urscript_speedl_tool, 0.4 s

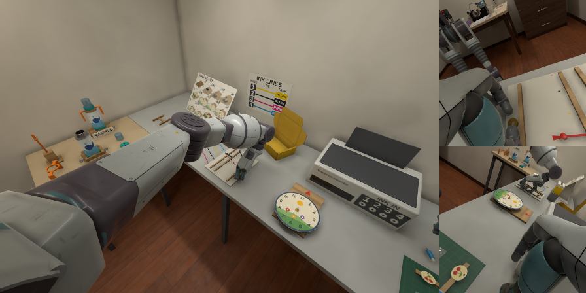R 741 581 234, -8 99 -9, -84 -2 55, 27, tips 22 25 153, 22 90 155, 9 54 93. L 109 712 593, -11 99 5, 47 1 88, 11, tips 24 -36 133, 26 -80 135, 9 -54 92. Base. Camera 718, 0 66 75, 100 0 0

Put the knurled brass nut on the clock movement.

speedl(in_tool([0.000, 0.000, 0.000, 0.00, 0.00, 0.00]), a=5) # right
rq_move(197) # right
set_thumb([0.000, 0.000, 0.000]) # right
set_index([0.000, 0.000, 0.000]) # right
set_middle([0.000, 0.000, 0.000]) # right
speedl(in_tool([-0.002, 0.000, 0.000, 0.00, 0.00, -0.02]), a=5) # left
rq_move(245) # left
set_thumb([-0.001, -0.011, 0.000]) # left
set_index([0.001, 0.012, -0.002]) # left
set_middle([0.000, 0.000, 0.000]) # left
set_base([0.000, 0.000, 0.000])
